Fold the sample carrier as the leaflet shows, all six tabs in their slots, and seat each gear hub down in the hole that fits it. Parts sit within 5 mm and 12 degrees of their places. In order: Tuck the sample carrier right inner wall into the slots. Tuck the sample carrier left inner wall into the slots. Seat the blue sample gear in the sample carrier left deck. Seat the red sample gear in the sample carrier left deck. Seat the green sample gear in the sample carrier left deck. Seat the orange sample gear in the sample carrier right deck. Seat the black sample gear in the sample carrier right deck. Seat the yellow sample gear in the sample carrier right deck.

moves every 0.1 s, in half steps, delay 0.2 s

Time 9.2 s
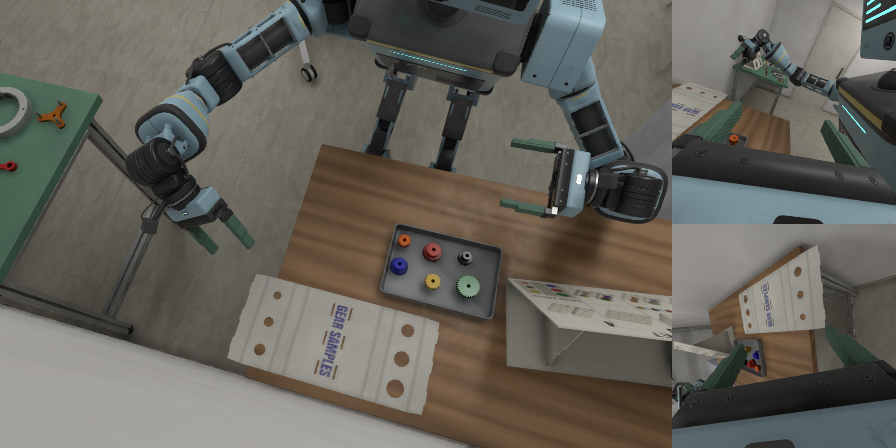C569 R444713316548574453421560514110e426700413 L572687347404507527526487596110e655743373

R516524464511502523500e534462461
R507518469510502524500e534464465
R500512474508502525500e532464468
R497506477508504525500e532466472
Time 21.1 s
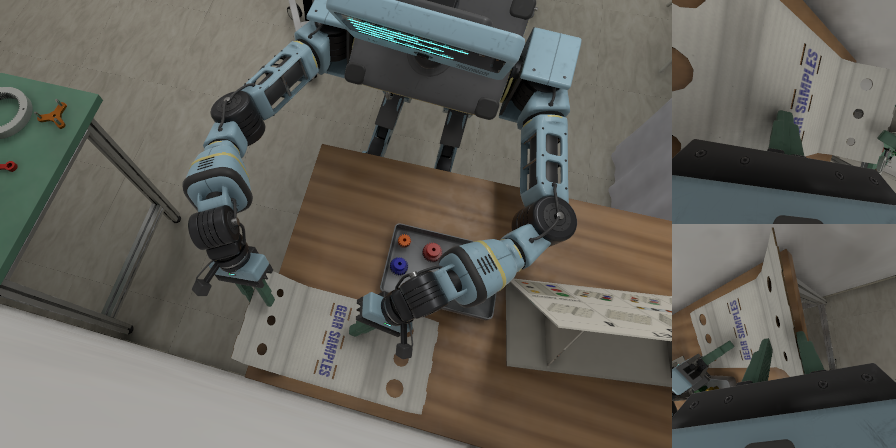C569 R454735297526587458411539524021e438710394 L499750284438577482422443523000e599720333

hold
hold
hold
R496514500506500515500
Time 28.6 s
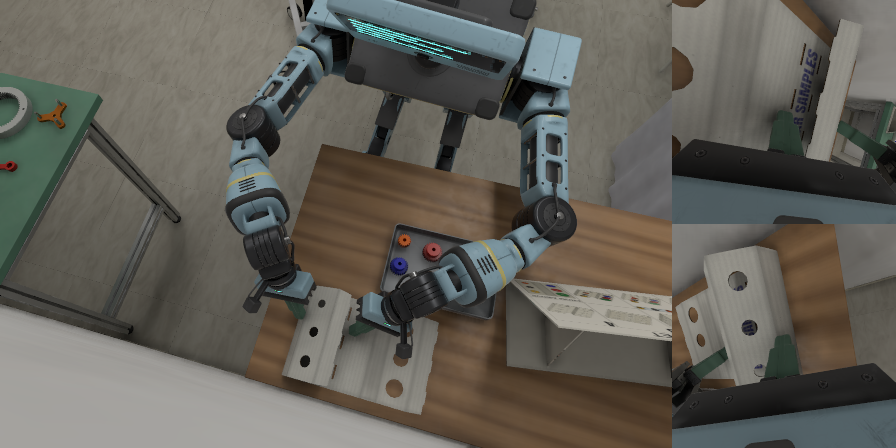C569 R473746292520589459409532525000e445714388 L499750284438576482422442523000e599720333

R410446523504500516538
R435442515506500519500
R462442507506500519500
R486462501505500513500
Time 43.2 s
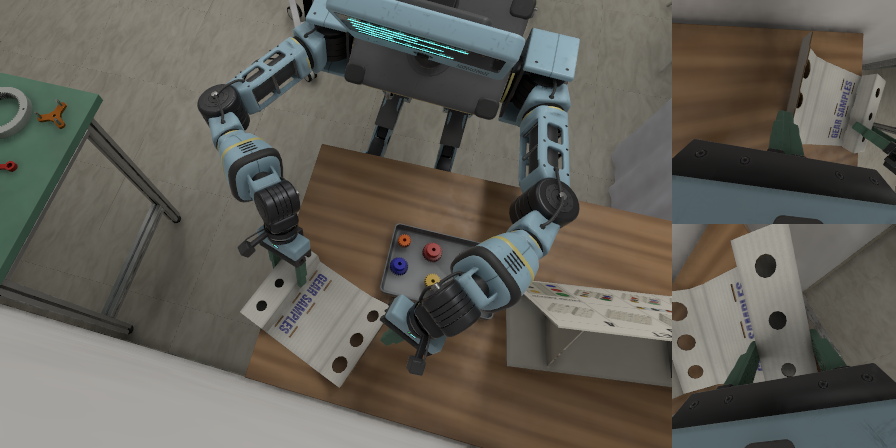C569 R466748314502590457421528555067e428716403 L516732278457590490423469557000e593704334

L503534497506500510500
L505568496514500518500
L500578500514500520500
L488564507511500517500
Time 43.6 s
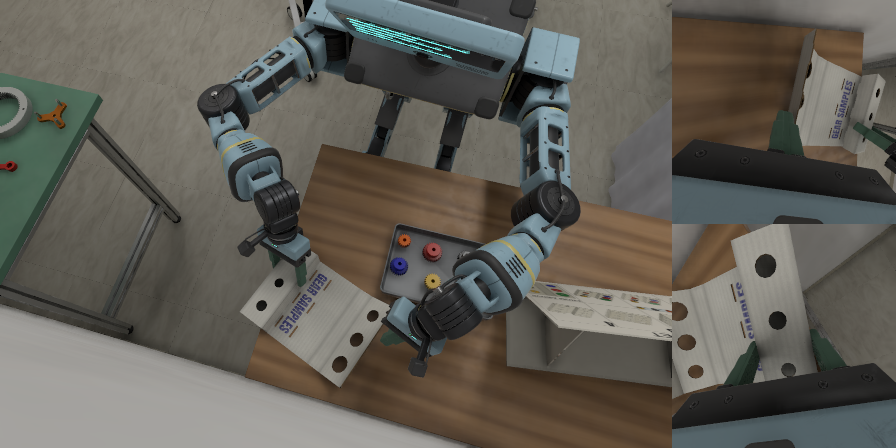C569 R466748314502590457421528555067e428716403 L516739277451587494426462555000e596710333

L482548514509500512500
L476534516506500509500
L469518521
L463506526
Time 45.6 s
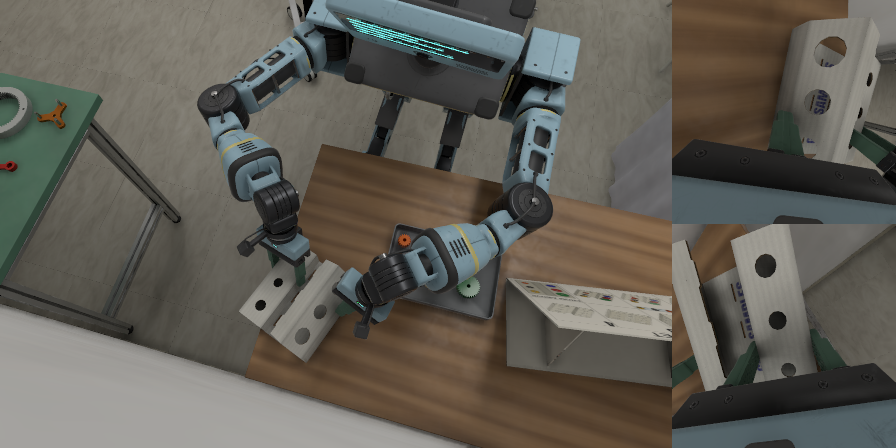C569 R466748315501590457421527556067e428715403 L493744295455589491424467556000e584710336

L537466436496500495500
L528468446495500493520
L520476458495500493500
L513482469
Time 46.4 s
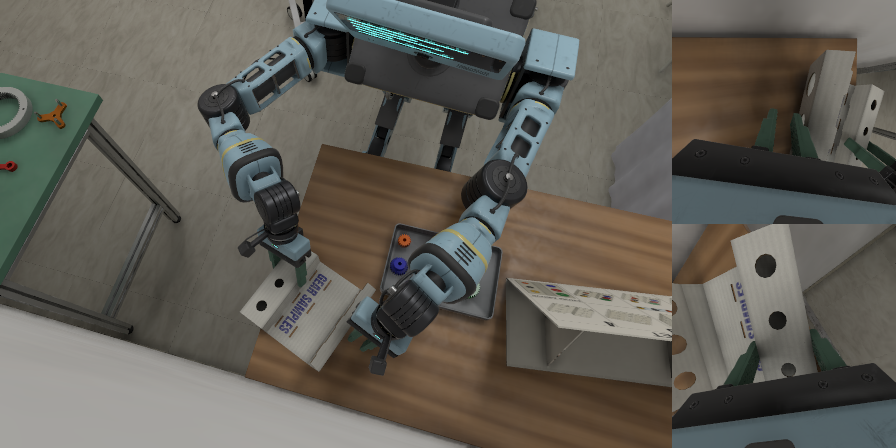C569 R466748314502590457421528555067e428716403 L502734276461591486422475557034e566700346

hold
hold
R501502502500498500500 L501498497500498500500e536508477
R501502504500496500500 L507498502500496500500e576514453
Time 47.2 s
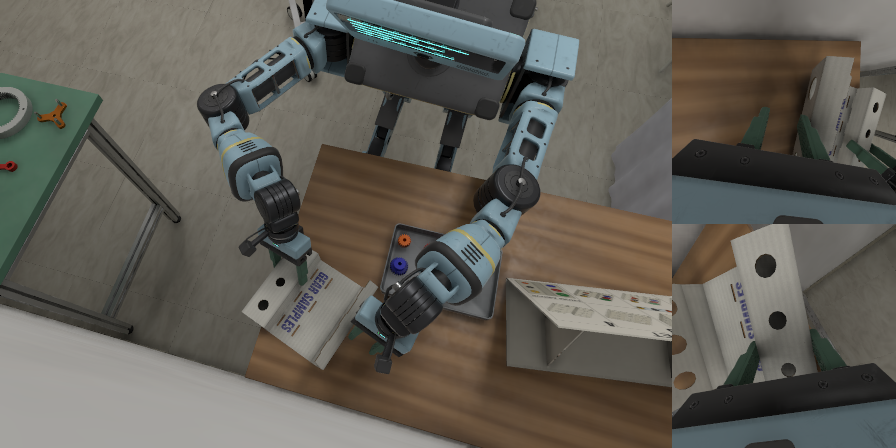C569 R467748315503590457420528553067e427716404 L505734277462591484420476555040e579702339

R509502518500488500500 L529492525499488498500
R515502526500482500500 L542484535499482496500
R516502530500478500500 L547478542498480494500e568496486
R516502530500478500500 L543478543497480493500e557494492
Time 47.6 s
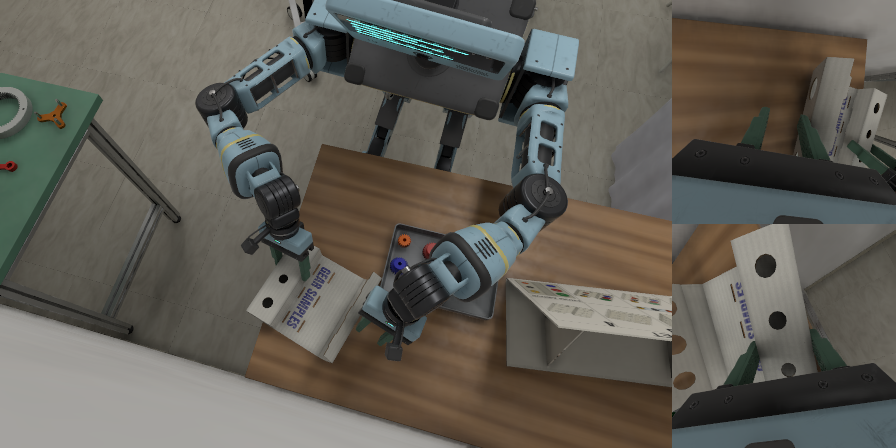C569 R469748319506590458416528546067e426716406 L511732283465592480415478548040e592702335

R515502526500480500500 L533480541498480494500e544488498
R511502523500484500500 L527484535500484494500e526484500
R509502518500488500500 L519486527500488496500
R506502510500492500500 L512490519500492496500
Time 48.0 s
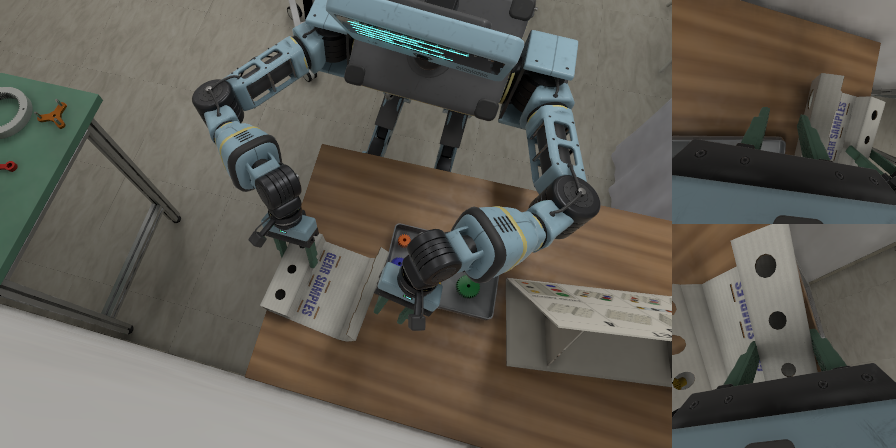C569 R472748325513590459410527533067e423717409 L519728291473592473408483536040e602699334

R504502505 L506496509
L501500502500500500500
hold
hold
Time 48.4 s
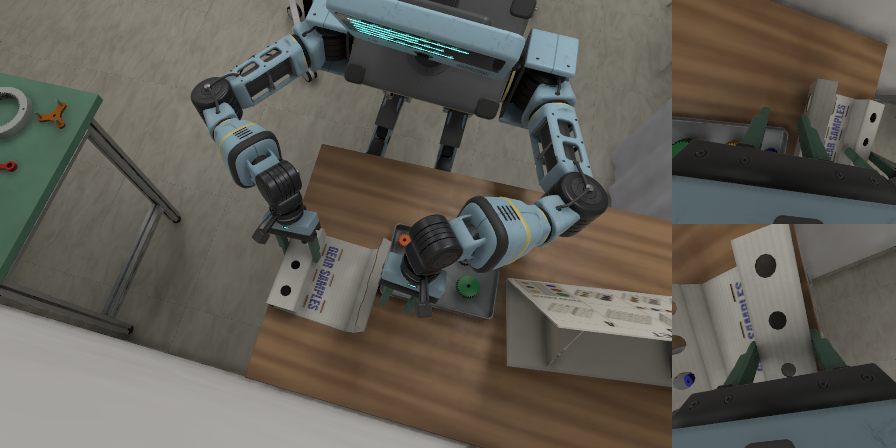C569 R473748326514590459408527530067e423717410 L521727294475593472407485532040e604698334

L483494507499498498500
L467490513499498496500
L453496517
L445504518500500500510
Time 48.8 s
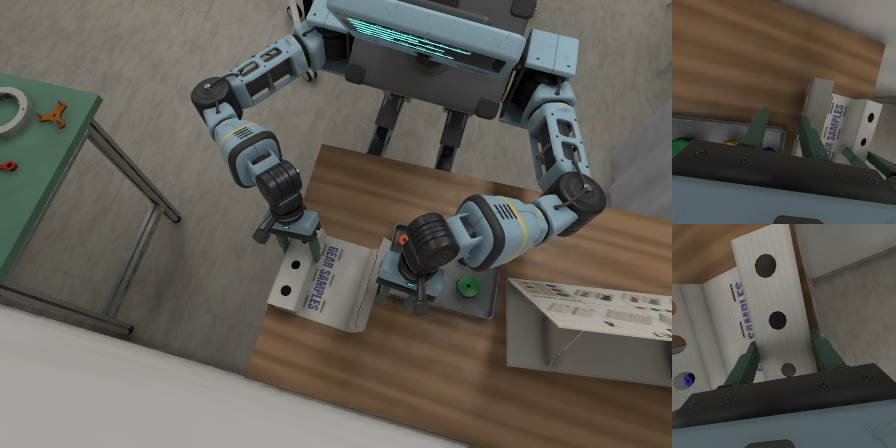C569 R473748326514590460408527530067e423717410 L517726295477593472406486532040e600697335

L443512518501500504500
L445520518502500506519
L450530515503500507500
L456538513504500509517
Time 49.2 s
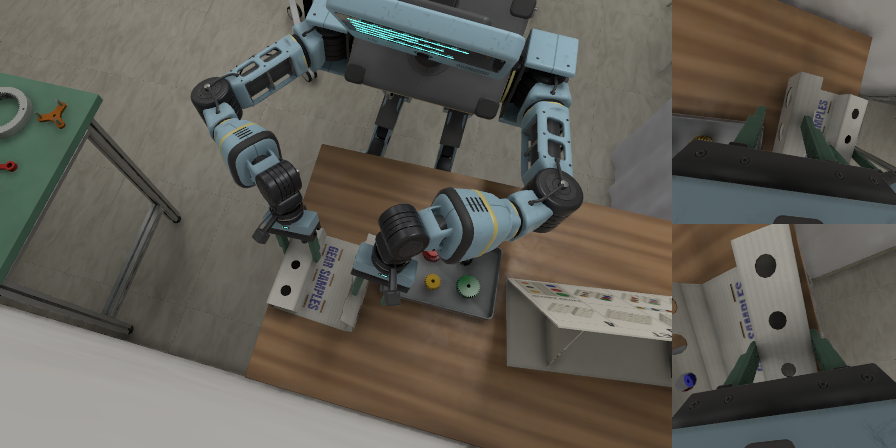C569 R473748326514590460408527530067e423717410 L504729300474593473407483531066e590698336

L467546509503500512500
L477550507503500512511
L490548502504500509500
L498544501503502507500
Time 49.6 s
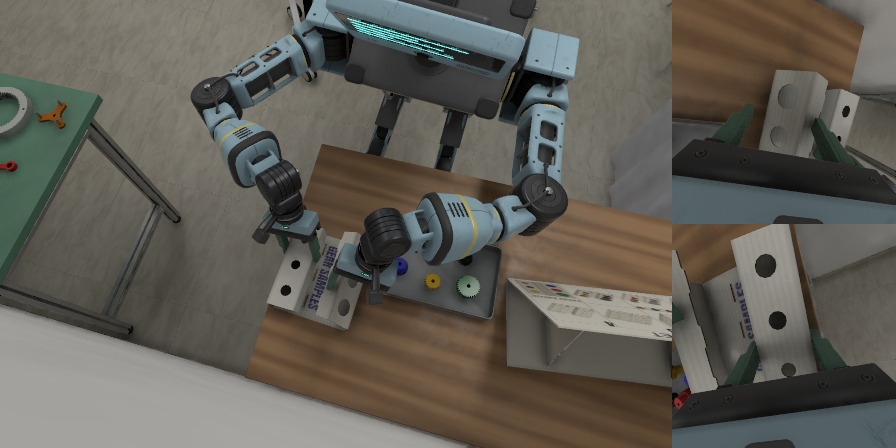C569 R473748326514590460408527529067e423717410 L497737302467591475408475530092e588704336

L500540500
L500534500500500500486
L496520500
L492508501500500496500
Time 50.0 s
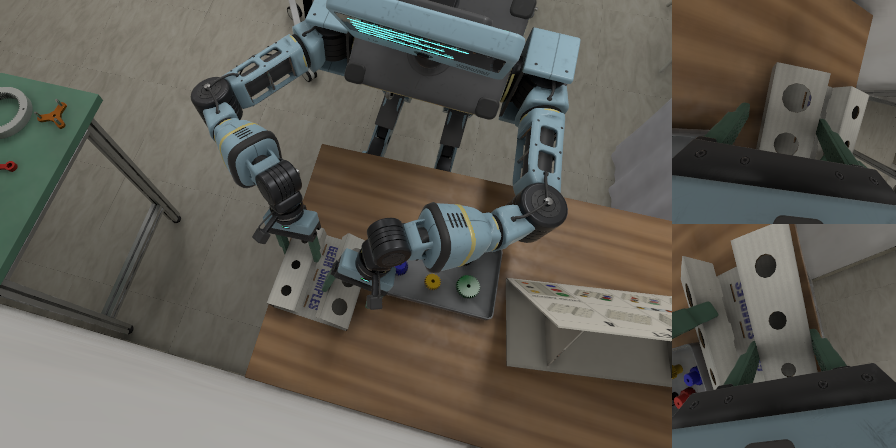C569 R473748326514590460408527529067e423717410 L496745303463590476409471530092e590710334

hold
L498502501
L500502500499500498500
L500502500499500498460
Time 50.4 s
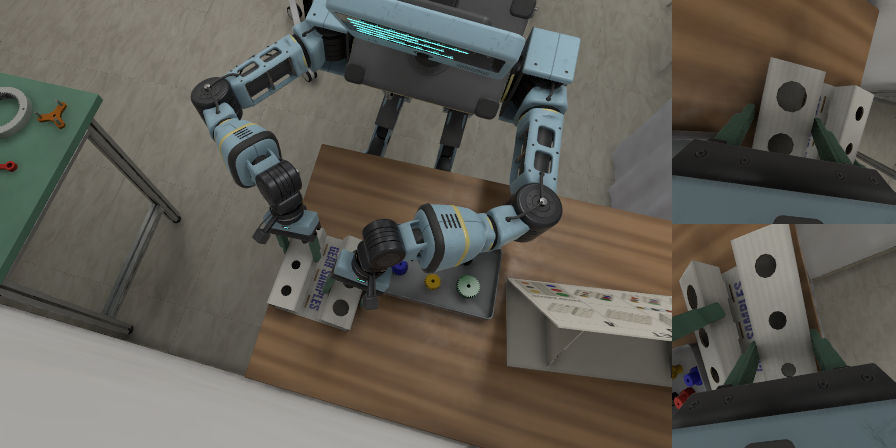C569 R473748326514590459408528529067e423717410 L495746303464590476409472530078e588710335

L500500500499500498460
L500500500500500500490
L500498500500500500490
L500498500500500500490
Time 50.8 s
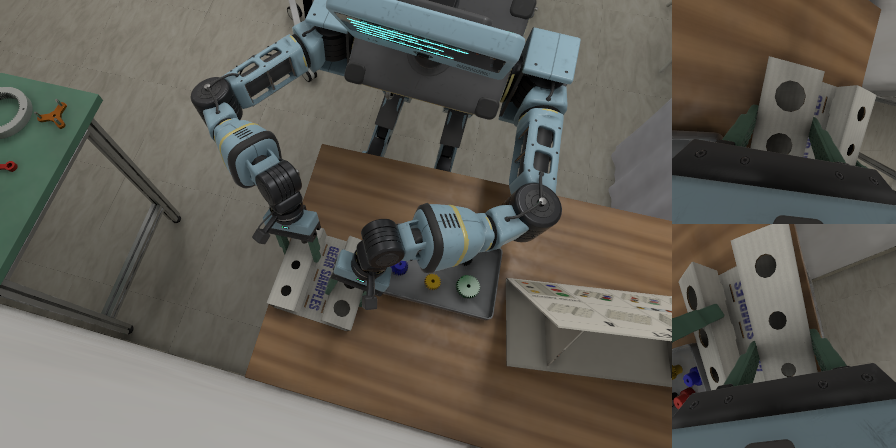C569 R473748326514590460408527529067e423717410 L495746303465591476409473530067e588710335

L500500500500500500490
hold
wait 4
R505504496505500513508 L494504502495500487508
R510508494510500524500 L491506504492500475500
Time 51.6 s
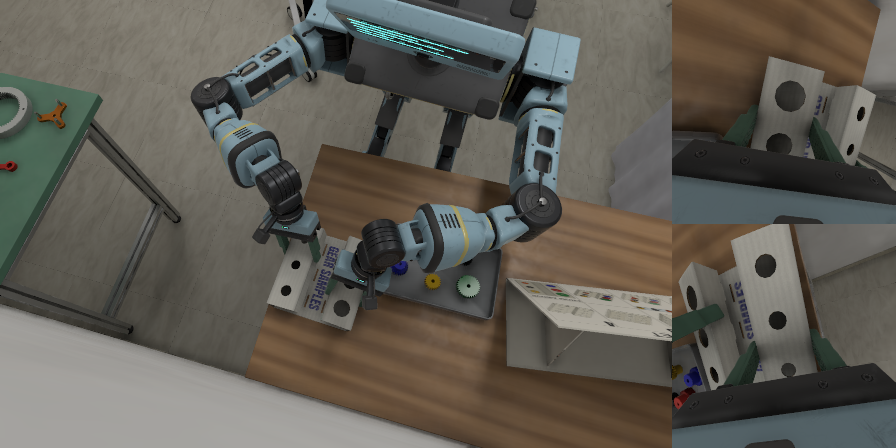C569 R473748326514590460408527529067e423717410 L495746303465590476409473531067e588710335

R510510494509502529500 L489506504491500471500
R509512494508502525500 L491508504492500475500
R507512495506502519500 L491510506494500481500
R506516498503500514508 L491510506495500487500
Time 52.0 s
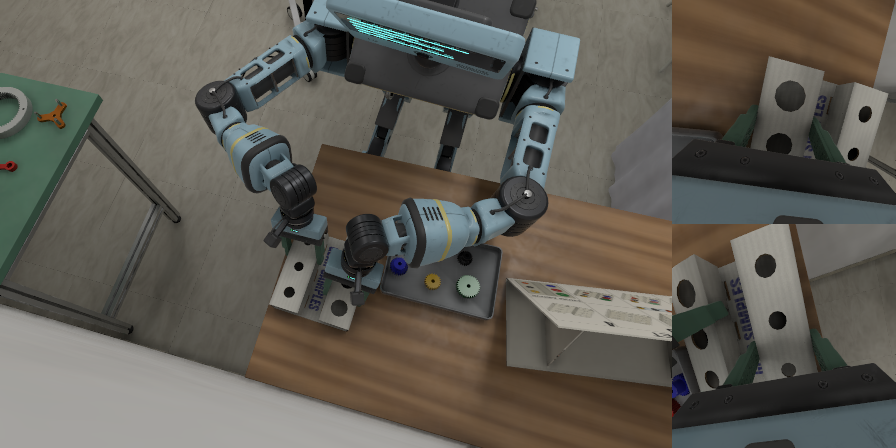C569 R475749325495594466405507531068e429713402 L494748303484594469405494532067e577706339

R506518498 L493512505498500494508
R506520498503498503508 L493516505
R506524498 L493520505
R504526499 L495524504
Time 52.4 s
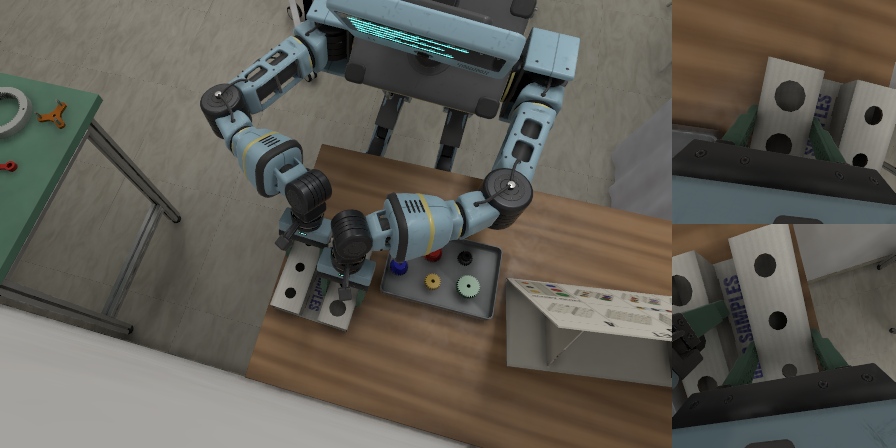C569 R475750325489594467405500531070e431713401 L494749303489594467405500532068e574705341

R504528499 L497524503
R502528499501500497500 L497522503504500499508
R502520499502500499508 L497518503
R502512499503500501520 L496510501503500501521
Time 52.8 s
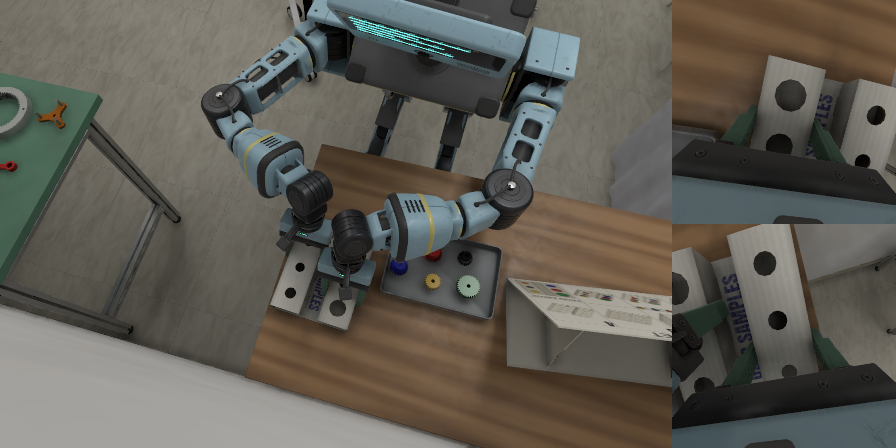C569 R475751325489594467405500531070e430713401 L494750303489593466405500532069e574706340

R500504500 L498504501
R500502500 L502494499
R500500500 L502494499
hold
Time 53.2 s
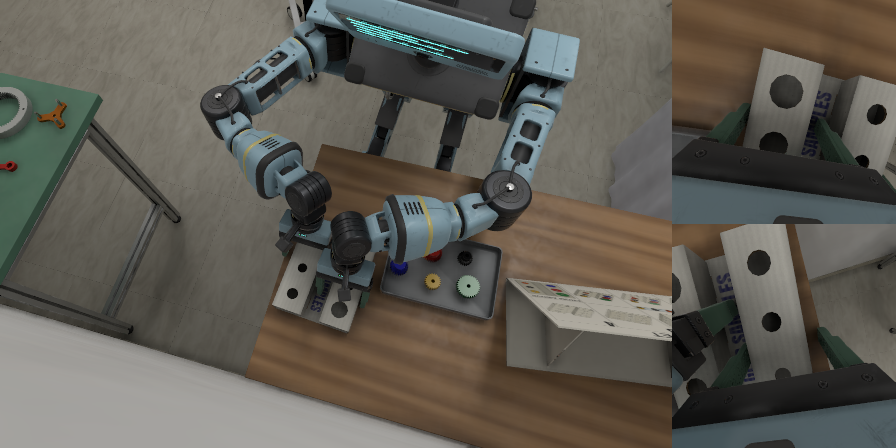C569 R474752325490594467405500531090e430713401 L494751303489594467405500532090e574706340

hold
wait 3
R501500502
hold
hold
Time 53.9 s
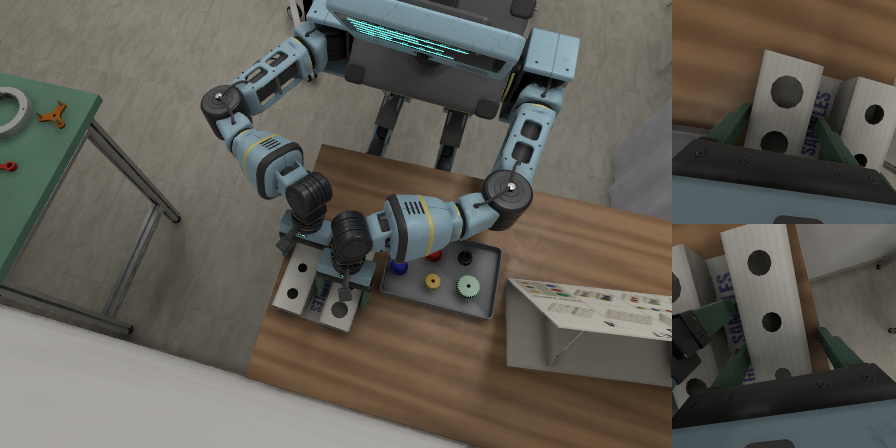C569 R475752325489594468405500531090e430713401 L494750303489594467405500532090e574706340

hold
L506464493500502500500
L515428488501506502500
L529410486504504509500
R502494499 L544416491507502519500
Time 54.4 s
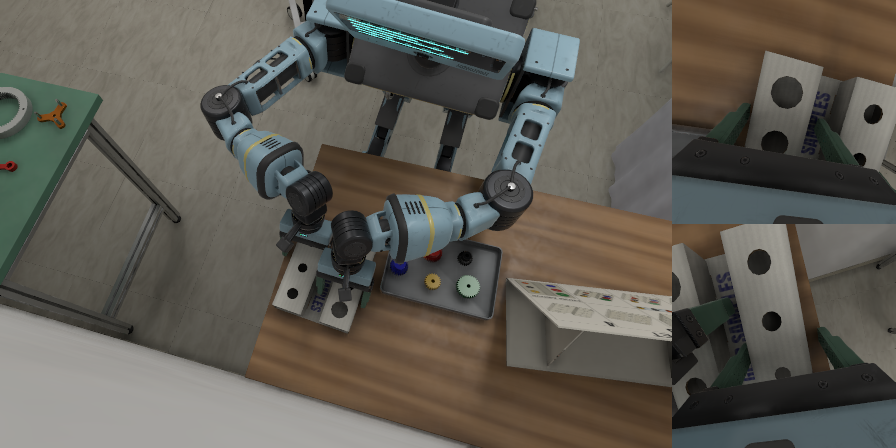C569 R475752325489594468405500531090e430713401 L495742302488594468406499534090e575702340

R506462498500502500500e505474496 L558440516
R506430498499504498500 L570464546502500506500e590480482
R485414506496502489500 L572474562
R472416511494498481497 L573476564
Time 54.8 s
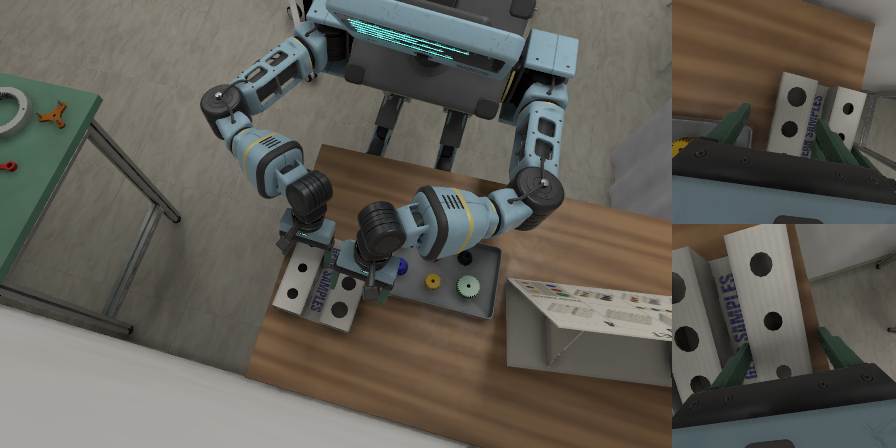C569 R475746325489594468405500532090e431708400 L505729304479593471407490535090e592697336

R509448505497486486500 L570478563
R562484493499472498497 L572478562
R587498487500466504500 L576478560
R588500489500466504497 L574478563
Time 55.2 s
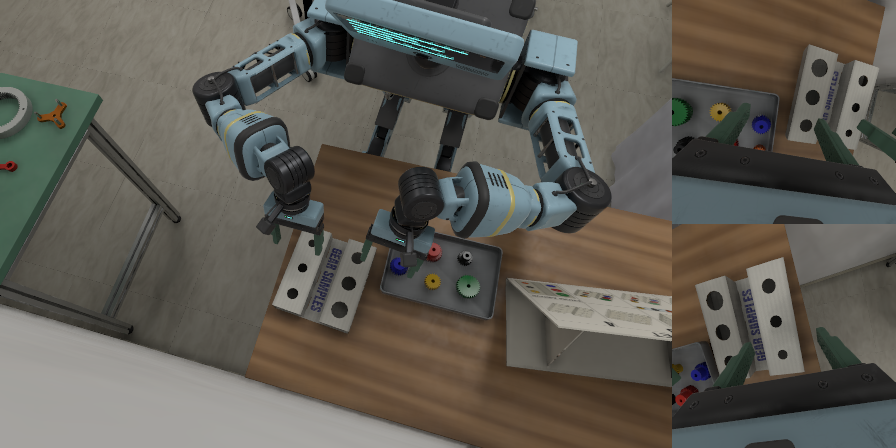C569 R476732326500594465404510525085e430705401 L522723317479593471407490535090e610694335

R585500492499466503500 L571476565
R584500490499466503497 L573476564
R586502490500466504500 L574476563e563486518
R586502490500466504497 L572476562e560482521
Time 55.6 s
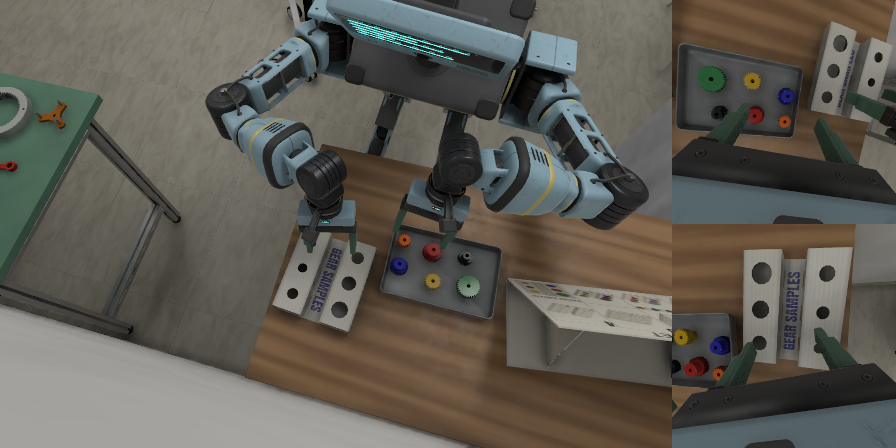C569 R495732324507594465400507499079e440705393 L538718330479593470407490534090e624692337

R584506490500468504500 L572476562e561486523
R582512491499466503497 L573476564e560488526
R576520491499466503500 L573476564e554488528
R564524494499466503497 L566478558e552492527
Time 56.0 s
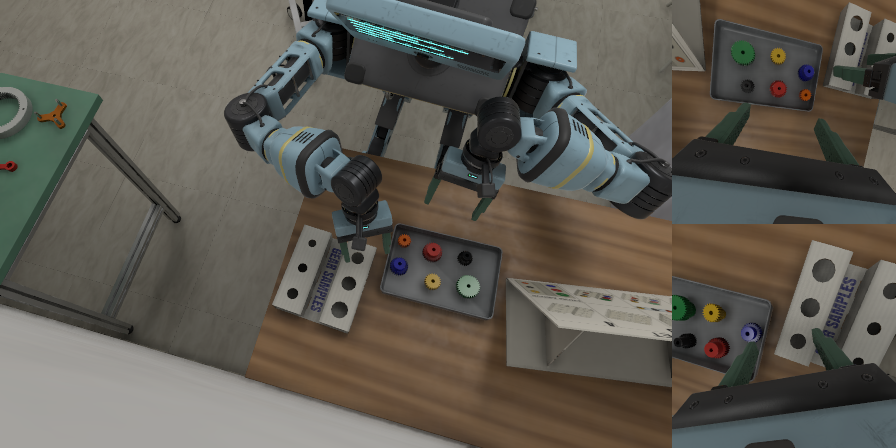C569 R514733321512594468404503473073e452704385 L555713344479593470407490534090e638689342

R548522496499466503500 L542488535e533494519
R533518498499470503497 L513496512
R516510498499482503500
R504504499498494501497
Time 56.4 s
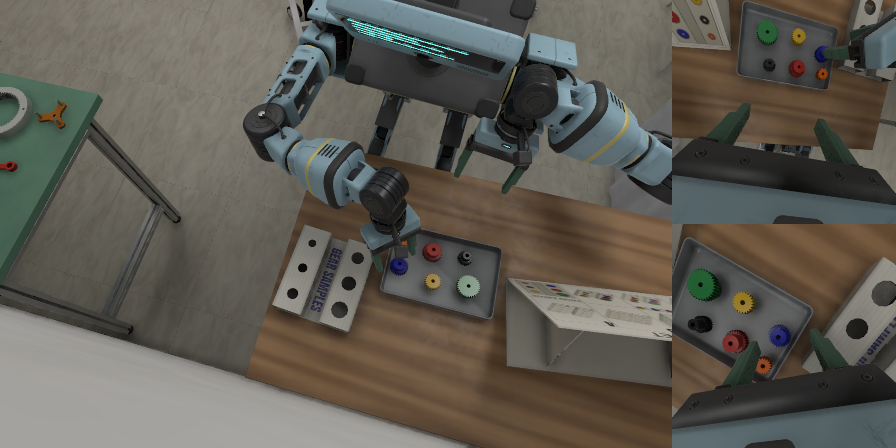C569 R527737320518594471414501449067e459707382 L567709353479593470407490534090e646688346

R500500500
R500500500500500500497
hold
R500500500500500500497
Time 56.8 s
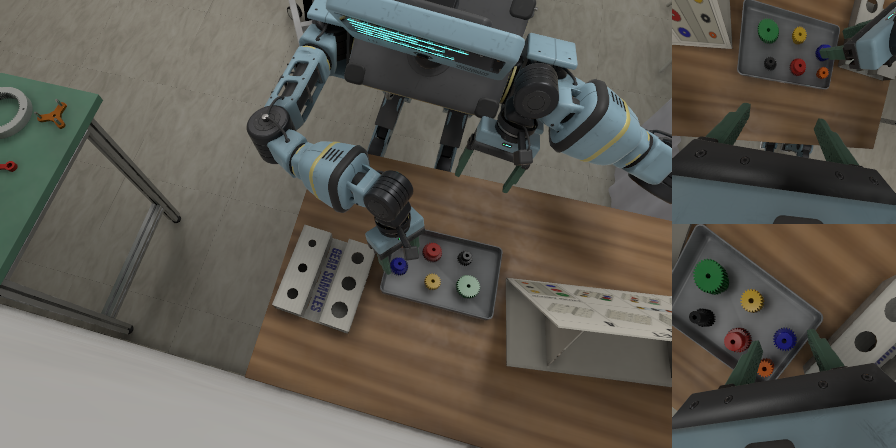C569 R528738320519594471417500444061e459707382 L567709353480593471407490534090e645688346

hold
R500500500500500500497
hold
R500500500500500500497
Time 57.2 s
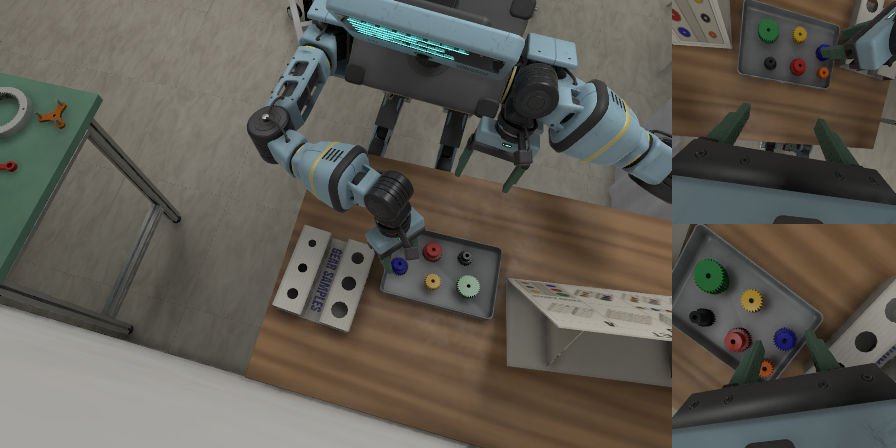C569 R528738320519594471417500444055e459707382 L567709353480593471407490534090e645688346

hold
R500500500500500500497
R501512502500500500487
R503536501
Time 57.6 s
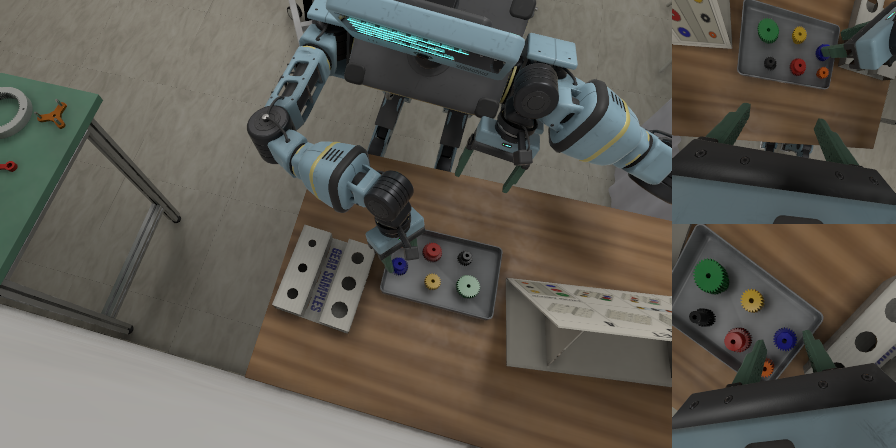C569 R528738319519594471417500444049e459707382 L567709353480593471407490534090e645688346

R503548501
R500538500
R500520500
R500508500
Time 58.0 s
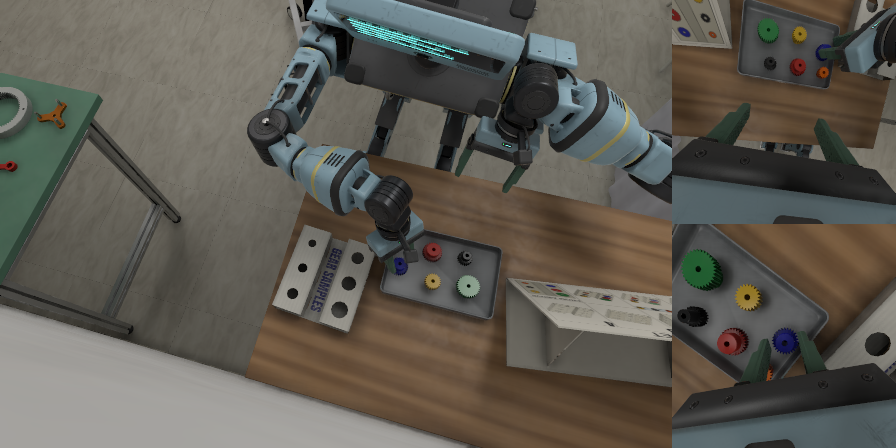C569 R529746320519594472417500444039e458711382 L567709353480593471407490534090e645688346

hold
R500500500500500500462
hold
hold
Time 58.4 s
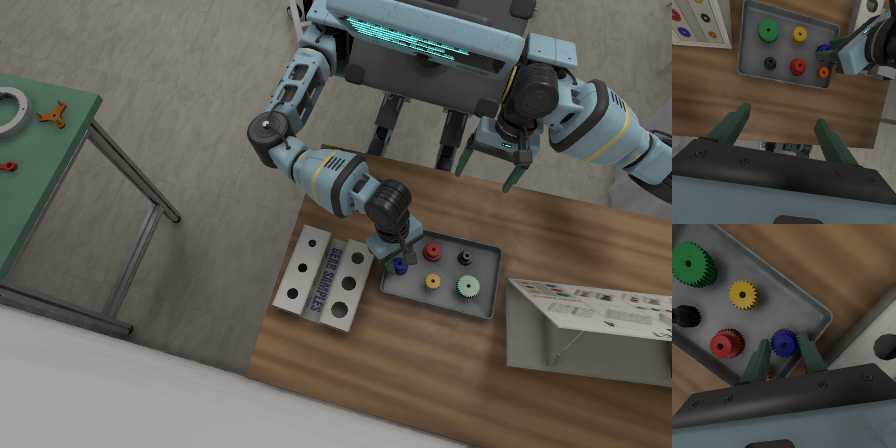C569 R529747320519594472417500444039e458712382 L567709353480593471407490534090e645687346

hold
R500494500 L499498498501500504497
R500468500 L492492486508498514500
R500444500502502499500 L484484472514494525496
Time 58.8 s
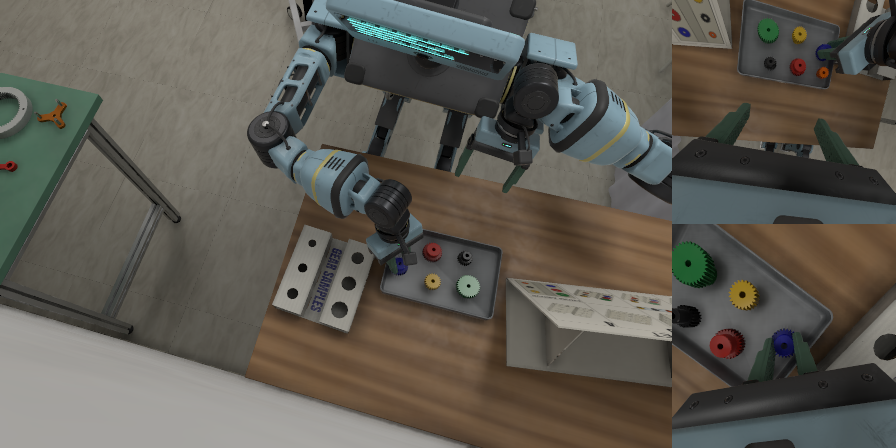C569 R529747320519594472417500444026e458712382 L567709353479593471407490534090e646688346

R497450503506510489500 L483482464517494528500
R493466505511518478500 L483480462518494529500
R490476506513520473500 L481480462516494530500
R492476507515522473500 L481480462516494530495
